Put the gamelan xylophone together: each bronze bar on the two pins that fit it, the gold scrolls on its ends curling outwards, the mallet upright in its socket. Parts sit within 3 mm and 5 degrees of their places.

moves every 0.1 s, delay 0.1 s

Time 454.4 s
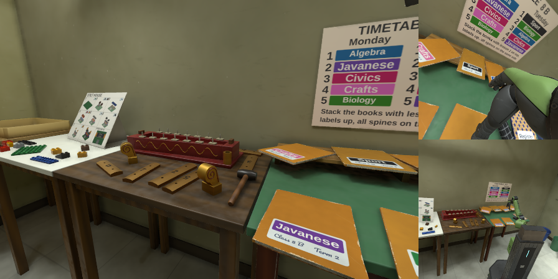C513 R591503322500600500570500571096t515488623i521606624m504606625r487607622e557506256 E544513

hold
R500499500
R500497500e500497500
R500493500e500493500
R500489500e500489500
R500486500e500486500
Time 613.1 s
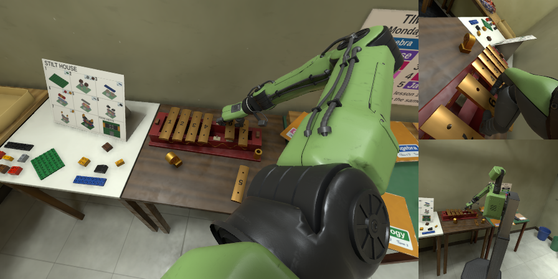C553 R519647384504597522401500514020t515522607i517570608m506545562r490543556e571543336 E454553

hold
hold
hold
hold
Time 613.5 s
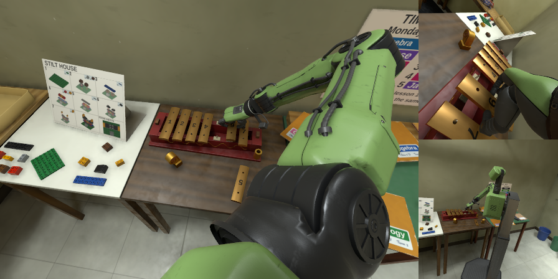C553 R521648384505597522401501517020t515522607i517570608m506545562r490543556e572544335 E454553

hold
hold
R498499499
hold
Rt502518493i504483491
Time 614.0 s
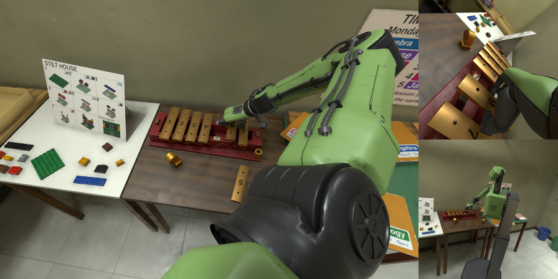C553 R521648383505597522401501517020t515522607i517570608m506545562r490543556e572544335 E454553

hold
hold
R499498501501501500500
R498498501
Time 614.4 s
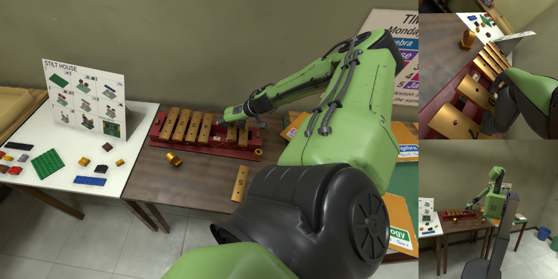C553 R521648383505597522401501517020t515522607i520570608m506545562r490543556e572544335 E454553

R498498500501501501500
hold
hold
hold
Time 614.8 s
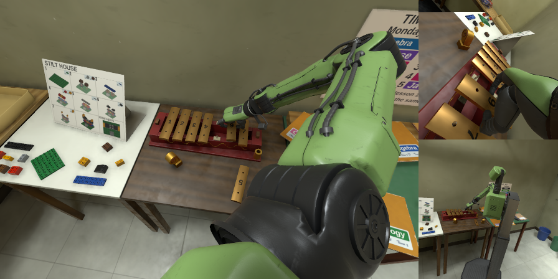C553 R520648384504597523402500518020t515523607i520570608m506545562r490543556e572545334 E454553

hold
R499498500499502500500
R499498501498503501500
R499498500499502501500t504517493
hold
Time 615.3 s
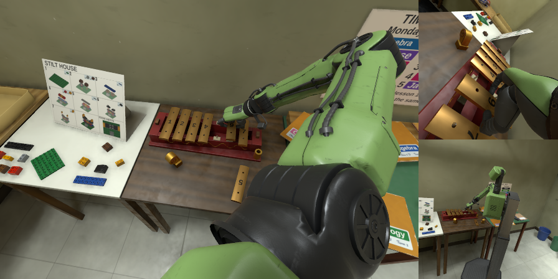C553 R520648384504598522402499521020t515523607i520570608m506545562r490543556e572545335 E454553

hold
hold
R499499500502499499500
R499499501504498499500
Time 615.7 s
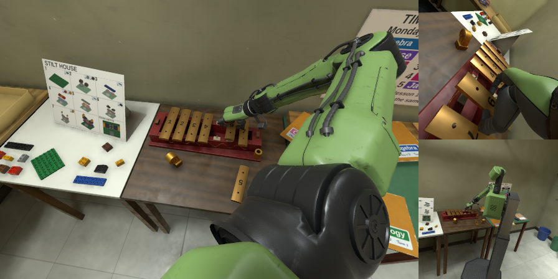C553 R520648384504597522402499521020t517522607i520570608m506545562r490543556e573545334 E454553

R500499500
hold
hold
hold
R499501500e498502501
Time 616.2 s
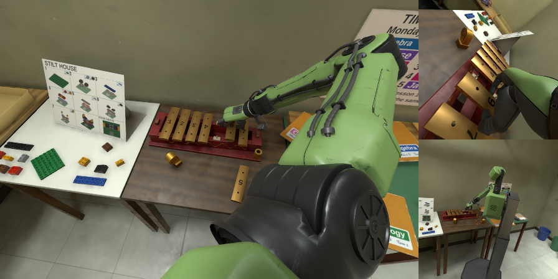C553 R520648384504597525402499519020t517522607i520570608m506545562r490543556e573546334 E454553

R499507500e498508501
R499514500e498515501
R499516500e499517501
R499511500e499513501
